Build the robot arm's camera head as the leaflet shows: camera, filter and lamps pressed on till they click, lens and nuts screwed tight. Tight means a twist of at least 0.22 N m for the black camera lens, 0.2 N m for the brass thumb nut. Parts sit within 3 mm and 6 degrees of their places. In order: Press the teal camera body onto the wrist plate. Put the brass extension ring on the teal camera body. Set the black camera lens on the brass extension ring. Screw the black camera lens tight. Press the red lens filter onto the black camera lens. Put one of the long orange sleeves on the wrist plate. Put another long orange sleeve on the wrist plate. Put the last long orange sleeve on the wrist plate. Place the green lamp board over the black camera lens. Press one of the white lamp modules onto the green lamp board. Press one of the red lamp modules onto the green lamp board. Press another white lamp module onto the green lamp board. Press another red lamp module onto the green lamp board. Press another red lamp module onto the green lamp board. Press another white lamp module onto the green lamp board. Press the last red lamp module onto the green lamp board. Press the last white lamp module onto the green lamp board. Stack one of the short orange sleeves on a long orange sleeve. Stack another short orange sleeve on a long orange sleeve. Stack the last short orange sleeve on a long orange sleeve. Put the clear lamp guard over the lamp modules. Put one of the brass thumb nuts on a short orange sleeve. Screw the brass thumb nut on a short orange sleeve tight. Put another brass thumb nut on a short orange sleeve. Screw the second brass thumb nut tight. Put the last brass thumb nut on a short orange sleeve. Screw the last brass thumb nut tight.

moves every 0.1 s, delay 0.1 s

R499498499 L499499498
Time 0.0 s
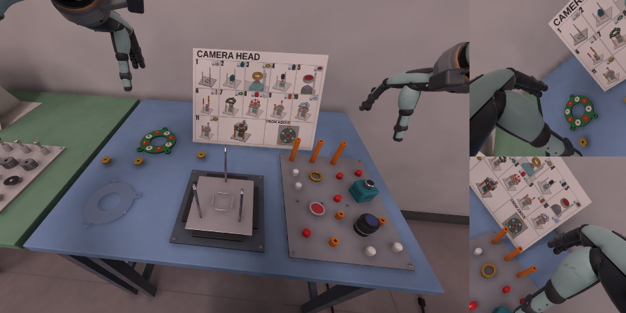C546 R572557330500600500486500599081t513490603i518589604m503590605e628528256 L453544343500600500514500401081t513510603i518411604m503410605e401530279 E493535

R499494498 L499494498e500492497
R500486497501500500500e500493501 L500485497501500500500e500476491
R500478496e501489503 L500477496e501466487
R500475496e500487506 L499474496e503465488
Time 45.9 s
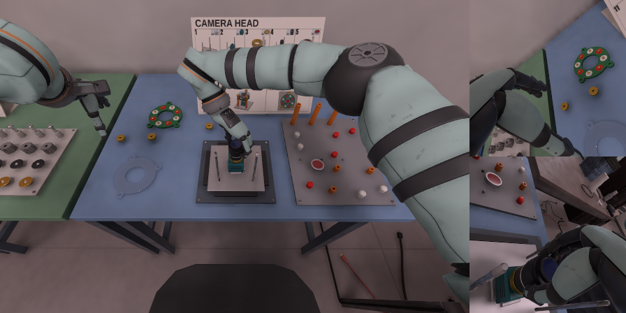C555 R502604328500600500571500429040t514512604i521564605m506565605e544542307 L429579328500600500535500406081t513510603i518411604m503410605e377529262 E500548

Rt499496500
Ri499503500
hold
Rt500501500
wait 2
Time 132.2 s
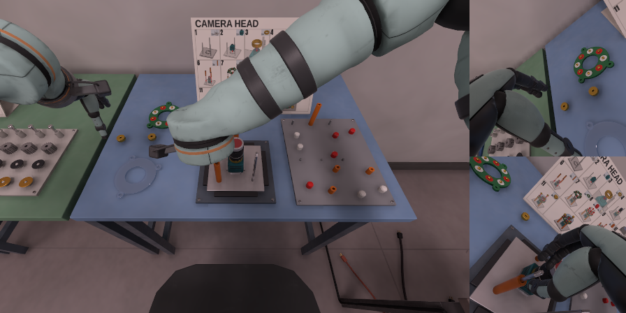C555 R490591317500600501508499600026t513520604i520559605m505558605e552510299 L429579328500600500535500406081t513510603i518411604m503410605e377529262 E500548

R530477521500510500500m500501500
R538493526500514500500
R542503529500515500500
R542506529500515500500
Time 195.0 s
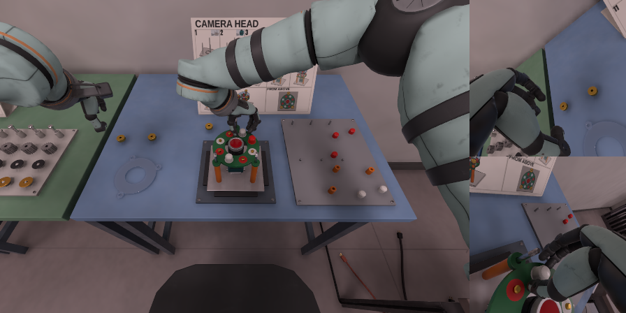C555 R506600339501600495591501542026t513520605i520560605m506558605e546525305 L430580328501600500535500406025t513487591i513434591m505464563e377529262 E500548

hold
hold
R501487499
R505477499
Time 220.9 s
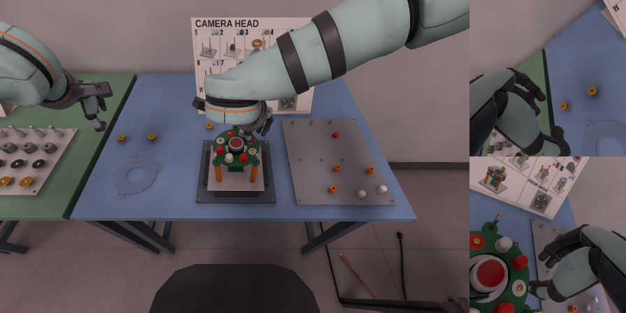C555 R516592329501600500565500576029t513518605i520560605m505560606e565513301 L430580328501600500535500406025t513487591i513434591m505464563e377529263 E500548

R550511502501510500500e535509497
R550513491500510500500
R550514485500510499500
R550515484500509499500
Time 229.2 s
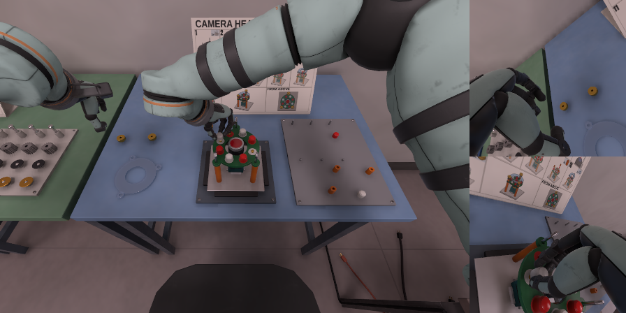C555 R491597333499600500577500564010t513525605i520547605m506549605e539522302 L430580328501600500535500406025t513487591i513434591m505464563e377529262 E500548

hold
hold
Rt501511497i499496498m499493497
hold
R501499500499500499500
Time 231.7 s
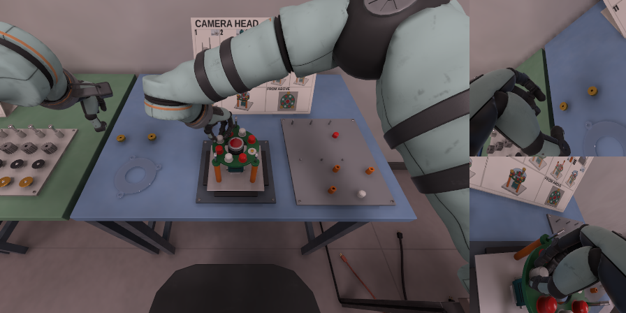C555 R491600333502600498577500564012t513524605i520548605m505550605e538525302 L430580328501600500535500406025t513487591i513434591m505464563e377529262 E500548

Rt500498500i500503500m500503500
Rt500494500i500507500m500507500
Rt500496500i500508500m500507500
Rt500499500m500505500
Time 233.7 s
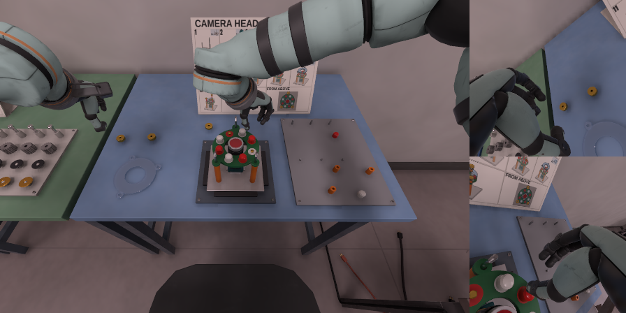C555 R516592338501600499584500555030t513518605i520561605m506560605e559516302 L430580328501600500535500406025t513487591i513434591m505464563e376529262 E500548

R551503509501508500500
R550506510500507500500
R549510511500507500500
R547514513500507500500
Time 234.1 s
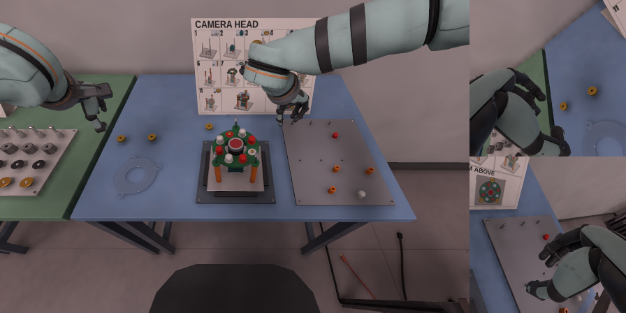C555 R538594343500600499589500545030t513518605i520561605m506560605e576517301 L430580328501600500535500406025t513487591i513434591m505464563e376529262 E500548

R545518514500507499500
R543521514501507499500
R541523514501507500500
R541524515501507500500
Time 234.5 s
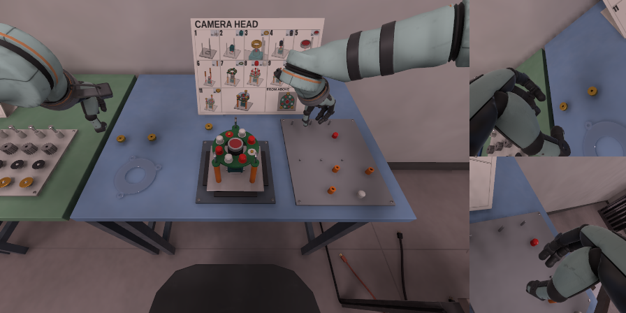C555 R557602350500600499594500535030t513518605i520561605m506560605e586522300 L430580328501600500535500406025t513487591i513434591m505464563e376529262 E500548

R541524515501507500500
R541525515500507500500
R540524514500506500500
R533519511501505499500
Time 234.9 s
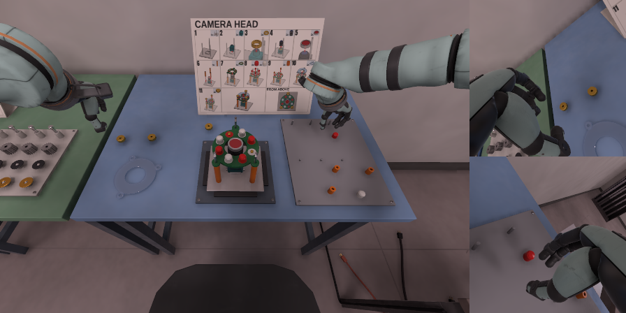C555 R575613357500600499597501524030t513518605i520561605m506560605e592531300 L430580328500600500535500406025t513487591i513434591m505464563e376529262 E500548

R523512508502504499500
R511505504501502500500
R503500500
R500499499
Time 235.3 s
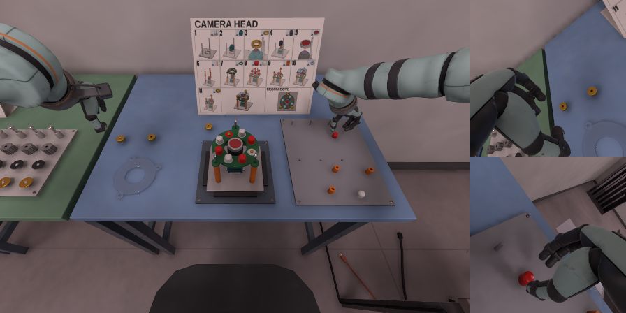C555 R586620361500600499598500519030t513518605i520561605m506560605e594537300 L429580328500600500535500406025t513487591i513434591m505464563e376529262 E500548

hold
R500500499
R499506499
R499512499501500500500
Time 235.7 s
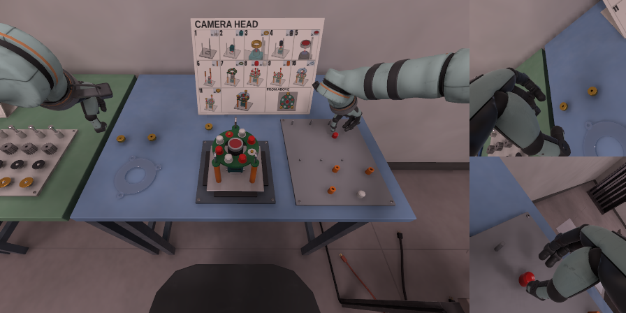C555 R586620361500600500598500519030t513518605i520561605m506560605e594538301 L430580328500600500535500406025t513487591i513434591m505464563e376529262 E500548

R499513499
R499511499
R500506499
hold
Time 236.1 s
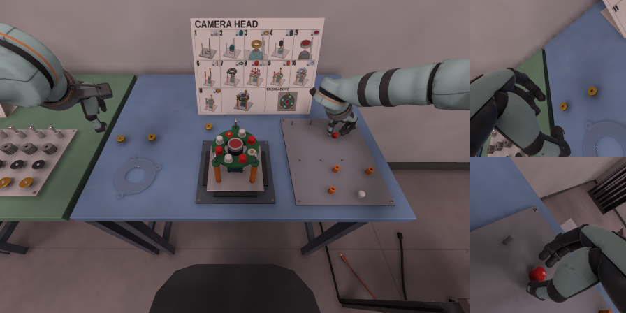C555 R585626361500600500598500519030t513518605i520561605m506560605e593541302 L430580328500600500535500406025t513487591i513434591m505464563e376529262 E500548

hold
Rt500504500i500498500m500497500
Rt500506500i500496500m500495500
hold
Rt500505500i500496500m500495500
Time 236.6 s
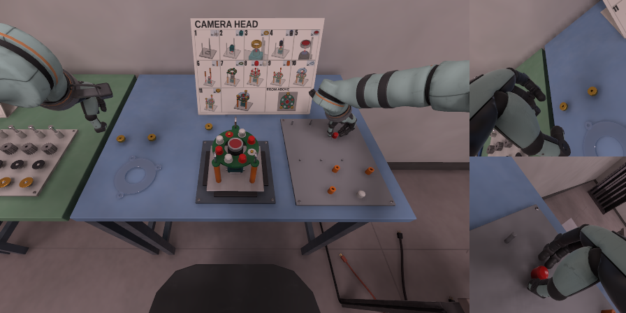C555 R585627361500600500598500519023t513522605i520558605m506557605e593542302 L429580328500600500535500406025t513487591i513434591m505464563e376529262 E500548

Rt500504500i500496500m500495500
Rt500505500i500496500m500495500
Rt500505500i500496500m500495500
Rt499500500i500496501m499500500
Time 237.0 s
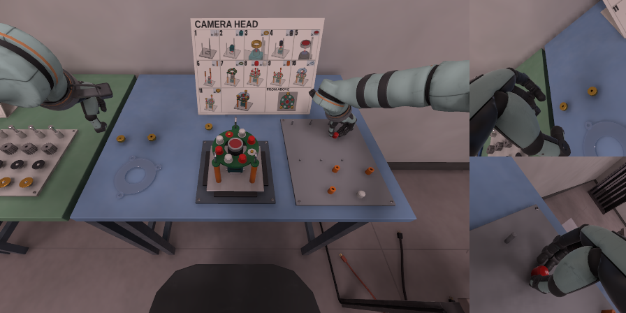C555 R585627361500600500598500519015t513526605i520554605m506553606e593542302 L430580328500600500535500406025t513487591i513434591m505464563e376529262 E500548

Ri500496500
Ri500495500
Ri500494499
Ri500495500
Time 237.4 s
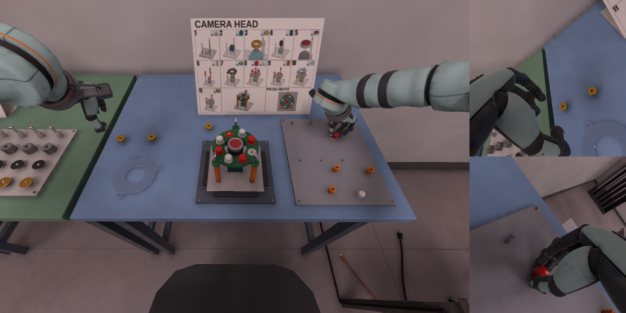C555 R585627361500600500598500519014t513525605i520549605m505553606e593542302 L430580328500600500535500406025t513487591i513434591m505464563e376529262 E500548

Rt501505499i499499500m500498499
Rt501510497i499499499m500496498
Rt501508498m500497499
Ri499497498m500497499
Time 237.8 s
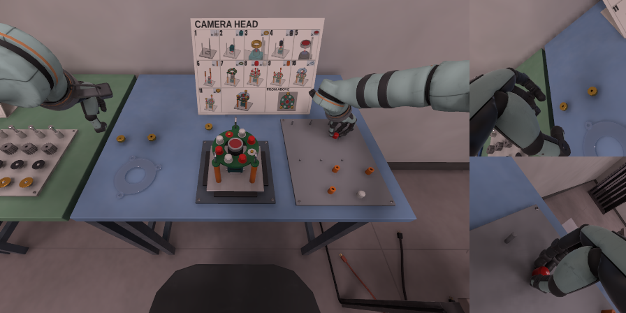C555 R585627361500600500598500519011t513527604i520548605m505553605e593542302 L430580328500600500535500406025t513487591i513434591m505464563e376529262 E500548

Rt500507498m500496498
Ri499496499m500495498
hold
hold
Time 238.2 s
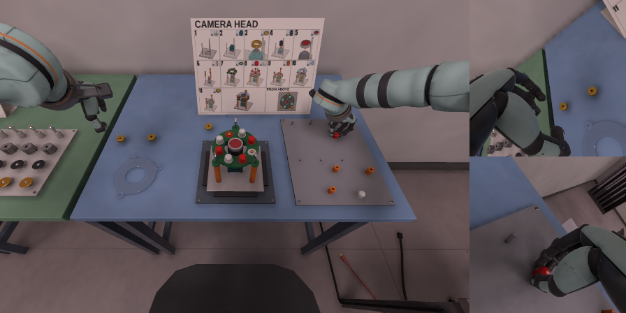C555 R585627361500600500598500519010t513527604i520548605m505553605e593542302 L430580328500600500535500406025t513487591i513434591m505464563e376529262 E500548

hold
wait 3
R500489498
R498480498500499500500
R493479497500494500500
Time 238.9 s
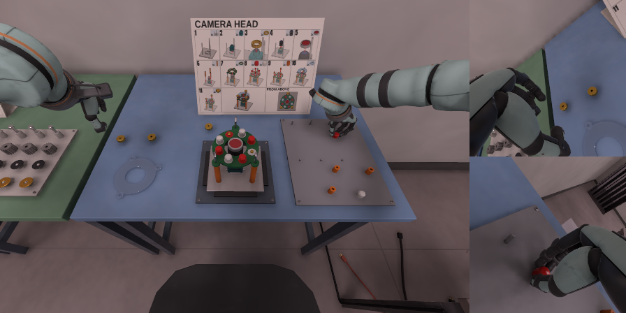C555 R585625361500600500598500519010t513527604i520547605m505552605e593541301 L430580328500600500535500406025t513487591i513434591m505464563e376529262 E500548

R485481495500489500500
R480484494500485500500t499508498
R477487494500483500500t499509497e503493497
R476489493500482500500t500510497i499496498m500495498e503494497
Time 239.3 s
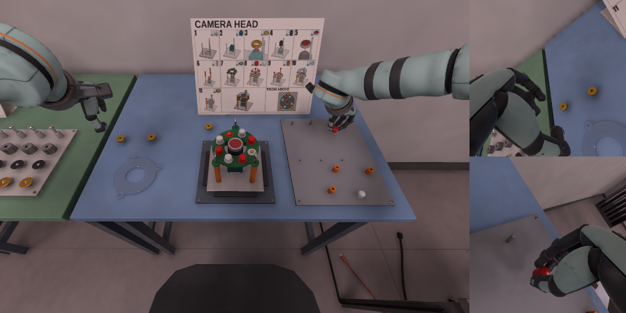C555 R579617360500600501594500533010t513527604i520547605m505552605e594534300 L430580328500600500535500406025t513487591i513434591m505464563e376529262 E500548

R477489493500482500500t500511497m500494498e501491497
R477489493500481501500
R476489493499481501500
R476489493499482500500
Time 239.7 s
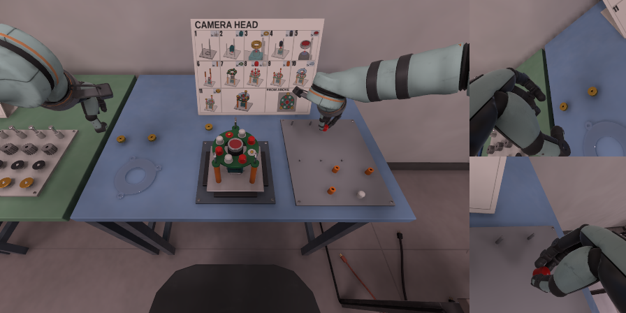C555 R569613357500600501581499559010t512528604i519547605m505553605e596530298 L430580328500600500535500406025t513487591i513434591m505464563e376529262 E500548

R476489494500482500500
R476490493500482501500
R477489493500482501500
R477488493500482500500
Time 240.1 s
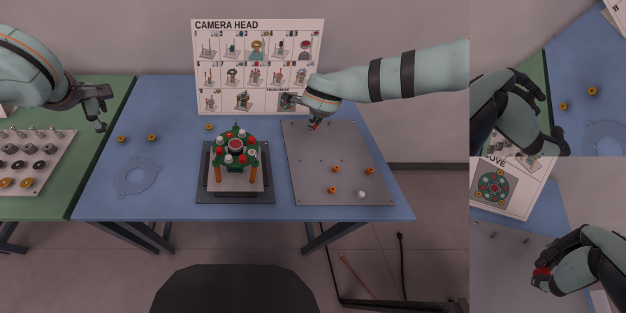C555 R558609354500600500562500579010t512528604i519547605m505553605e595527297 L430580328500600500535500406025t513487591i513434591m505464563e376529262 E500548

R477489493500482500500
R476489493500481500500
R476489493500481501500
R476489493500482501500
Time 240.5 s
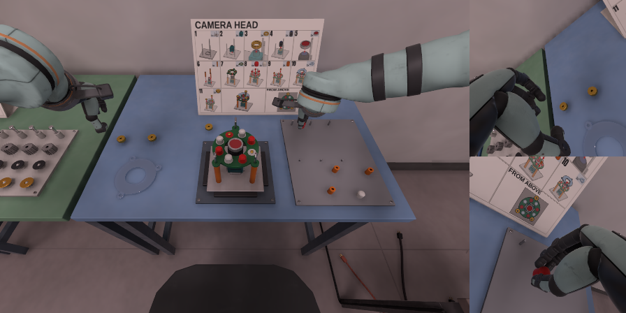C555 R547605352500600501537499593010t512528604i519547605m505553605e595524296 L430580328500600500535500406025t513487591i513434591m505464563e376529262 E500548

R477489493500482500500
R477489493499482500500
R477489493499482501500
R476489493500481501500
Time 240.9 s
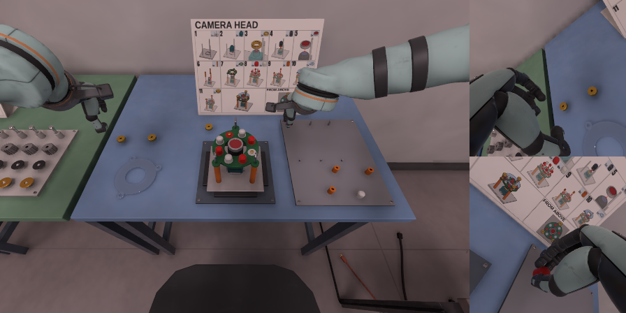C555 R537600349500600500510500600010t512528604i519547605m505553605e594522296 L430580328500600500535500406025t513487591i513434591m505464563e376529262 E500548

R477489493500482501500
R477488493500482501500
R477489493500482500500
R477489493500481500500i500497499m500493497
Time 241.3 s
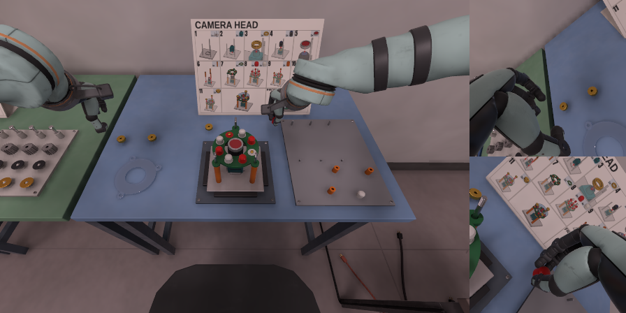C555 R526596346500600500482500598010t512528604i519547605m505553605e593520296 L430580328500600500535500406025t513487591i513434591m505464563e376529262 E500548

R476489493500481501500
R476489493500482501500
R477489493500482501500
R477489493500482500500t500507498i500499500m500494498
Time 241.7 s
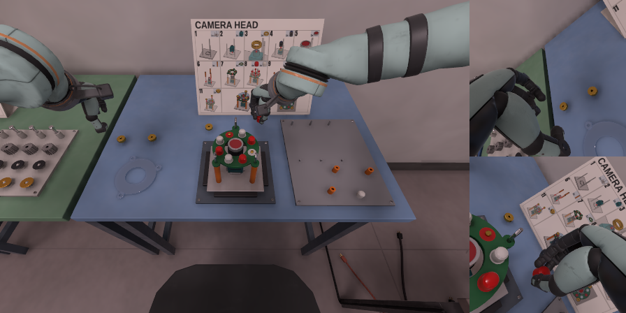C555 R515592343500600500455500589009t512528604i520547605m505553605e590519297 L430580328500600500535500406025t513487591i513434591m505464563e376529262 E500548

R477489493500482500500
R479491494500482501500
R481496494500482501500
R482503494500483501500
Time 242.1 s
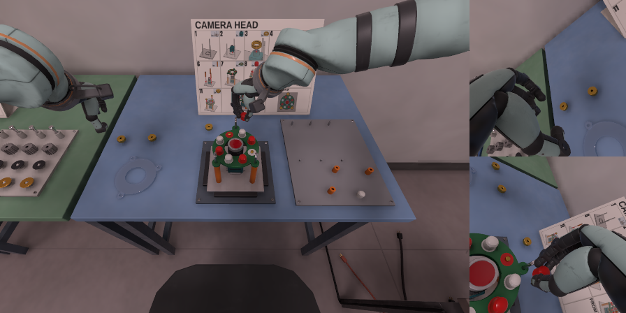C555 R505588341500600500432500573010t512528604i520548605m506553605e586518299 L430580328500600500535500406025t513487591i513434591m505464563e377529263 E500548

R483510495500486500500
R489519496500492500500
R494523497
R498515498
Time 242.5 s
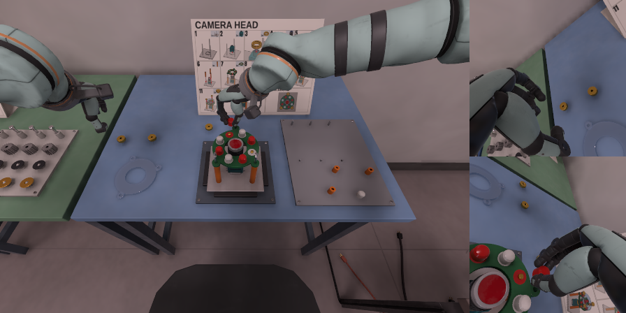C555 R497593339500600500418500558010t512528604i520548605m506553605e582523302 L430580328500600500535500406025t513487591i513434591m505464563e377529262 E500548

hold
hold
hold
hold
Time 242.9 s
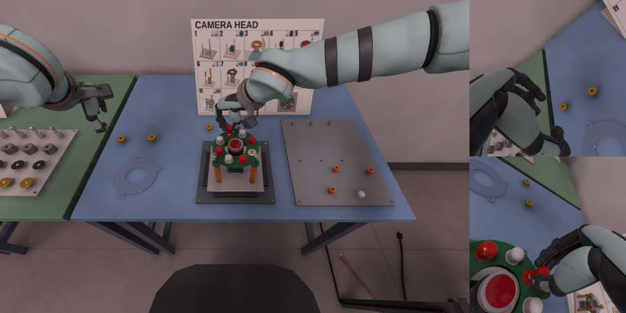C555 R497597339500600500418500558010t512528604i520548605m506553605e581525303 L430580328501600500535500406025t513487591i513434591m505464563e376529262 E500548

R501501496502500500500t501507498
R501503494503500500500
R501504495502500500500
R501505498501500500500
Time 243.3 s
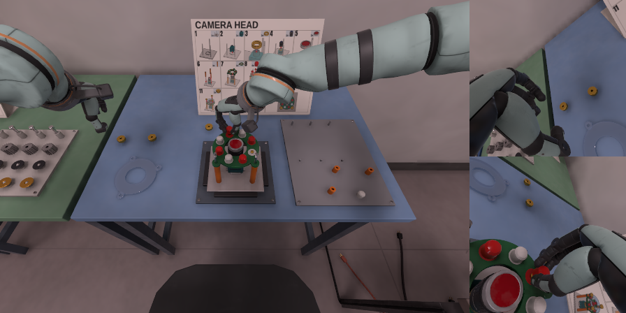C555 R497598338500600502418499558010t513528604i521548605m506553605e581525303 L430580328501600500535500406025t513487591i513434591m505464563e377529262 E500548

hold
R501500499
hold
hold
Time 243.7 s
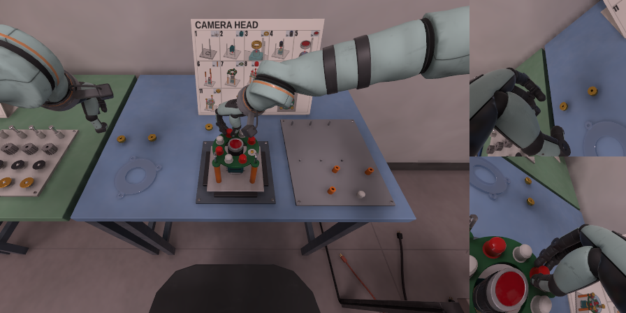C555 R497600338500600503418498558010t513528604i521548605m506553605e581526303 L430580328501600500535500406025t513487591i513434591m505464563e377529262 E500548

R501500498
R501501498
R501501499
R501501499
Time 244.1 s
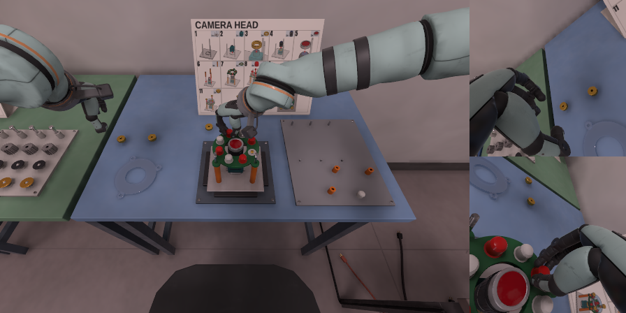C555 R497600338500600503418498558010t513528604i521548605m506553605e581526303 L430580328501600500535500406025t513487591i513434591m505464563e377529262 E500548

R501501499t500508498i499498499m499493497
Rt500509497i499497499
Rt500510497
Rt500508498m500495498
Rt500502500i500499500m500498500
Rt500499500i500501500m500501500
Rt500499500i500502500m500501500
Rt500498500i500503500m500502500
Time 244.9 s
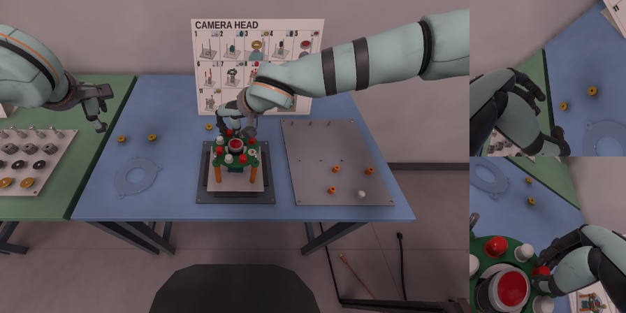C555 R497600338500600503418498558012t513527605i520548605m505554605e581527304 L430580328501600500535500406025t513487591i513434591m505464563e377529263 E500548

Rt500497500i500503500m500502500
Rt500494500i500508500m500506500
Ri500508500m500505500
Rm500502500
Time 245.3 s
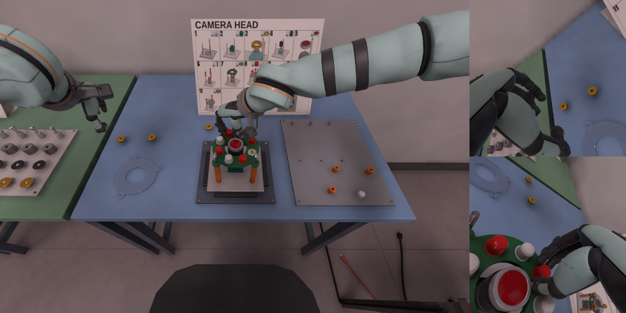C555 R497601338500600503418498558021t512523605i520554605m505558605e581527304 L430580328501600500535500406025t513487591i513434591m505464563e376529262 E500548

hold
hold
hold
Rt501498500
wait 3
R501499498
hold
R502499498t501498500
hold
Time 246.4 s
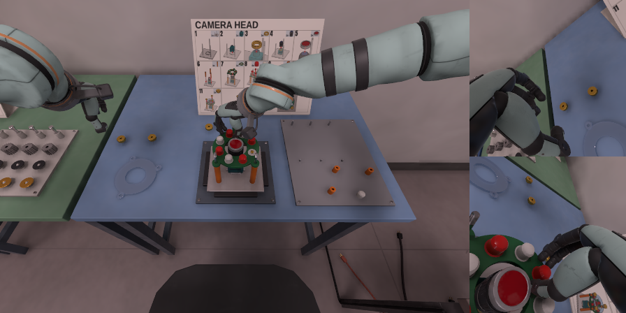C555 R497601338500600503418498558025t512521604i520558605m505559605e581527303 L430580328501600500535500406025t513487591i513434591m505464563e377529262 E500548

R501499498
hold
R501496498t502497501
R501486498
R502474498500501500500
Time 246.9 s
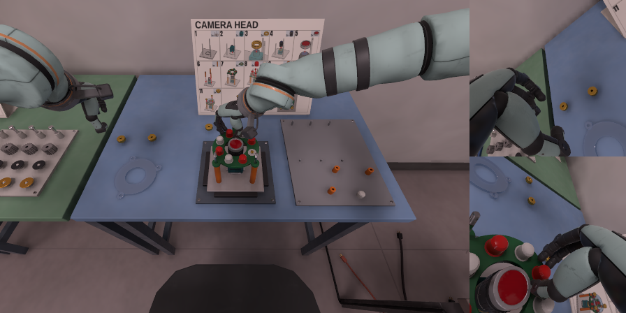C555 R497600337500600503418499558026t512520604i520558605m505559605e581527303 L430580328501600500535500406025t513487591i513434591m505464563e376529262 E500548

R508470496500505500500t501499500
R514474494500509500500t499501500e510482489
R521486493500514500500t499502500e512486489
R525498492500517500500e514493491
